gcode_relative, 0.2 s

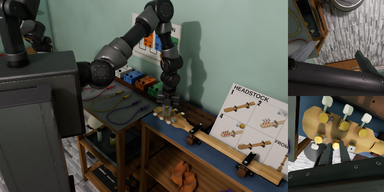R 164 -608 93, 0 0 -100, -51 -86 0, 18. L 454 -52 211, 0 0 -100, 0 100 0, 110. Base. Camera -745 -138 829, 79 -30 -53, -33 -94 3

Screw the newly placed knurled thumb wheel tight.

T1 G91 G1 X-0.1 Y0.0 Z-0.9 A-0.1 B-0.1 C-24.7 S14.1
